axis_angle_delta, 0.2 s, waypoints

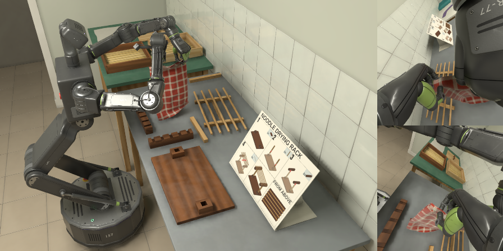R 422 -74 298, 0 -1 -100, 18 98 -1, 0, tips 17 38 106, 19 55 107, 7 45 63, -10 43 56, -22 42 51. L 555 -73 303, 0 0 -100, -42 91 0, 0, tips 18 -39 106, 19 -54 107, 7 -45 63, -10 -43 56, -22 -42 51. Base. Camera 61 -1750 1166, 24 77 -59, 95 -32 -3

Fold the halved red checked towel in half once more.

right position: 0.0 4.2 -1.9; rotation: -0.78 0.62 0.07 0.1; thumb: 0.1 0.8 -0.4; index: 0.1 -0.7 -0.3; middle: 0.0 0.0 0.0; ring: 0.0 0.0 0.0; little: 0.0 0.0 0.0
left position: -0.1 4.2 -1.8; rotation: 0.67 -0.74 0.01 0.4; thumb: 0.0 -0.7 -0.3; index: 0.1 0.7 -0.4; middle: 0.0 0.0 0.0; ring: 0.0 0.0 0.0; little: 0.0 0.0 0.0
base: 0.0 0.0 0.0
